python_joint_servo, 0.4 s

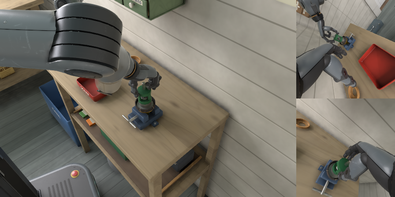R joints 85 56 -126 115 11 -41 115, 519 -103 153, 0 1 -100, 97 23 0, 53, tips 17 12 124, 27 81 125, 6 81 125, -13 40 67. L joints 19 72 -47 112 -101 33 127, 445 153 167, 33 7 -94, -20 98 0, 88, tips 17 5 124, 28 -99 125, 6 -99 125, -13 -40 67. Torso joints 808. Base. Camera 283 -704 788, 26 63 -73, 91 -42 -4
right.servo_j([1.483, 0.985, -2.200, 2.004, 0.199, -0.708, 2.007])
right.gripper.move(0.053)
right.move_thumb(0.017, 0.012, 0.124)
right.move_index(0.027, 0.081, 0.125)
right.move_middle(0.006, 0.081, 0.125)
right.move_ring(-0.013, 0.040, 0.067)
left.servo_j([0.336, 1.258, -0.817, 1.959, -1.765, 0.573, 2.209])
left.gripper.move(0.088)
left.move_thumb(0.017, 0.005, 0.124)
left.move_index(0.028, -0.099, 0.125)
left.move_middle(0.006, -0.099, 0.125)
left.move_ring(-0.013, -0.040, 0.067)
torso.move(0.808)
base.move(0.000, 0.000, 0.000)

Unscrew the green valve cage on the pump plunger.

right.servo_j([1.395, 0.762, -1.965, 1.971, 0.732, -1.390, 2.496])
right.move_thumb(0.017, 0.013, 0.124)
right.move_index(0.026, 0.081, 0.125)
right.move_middle(0.006, 0.082, 0.125)
right.move_ring(-0.013, 0.040, 0.066)
left.servo_j([0.337, 1.259, -0.816, 1.961, -1.765, 0.573, 2.211])
left.move_thumb(0.017, 0.006, 0.124)
left.move_index(0.028, -0.098, 0.125)
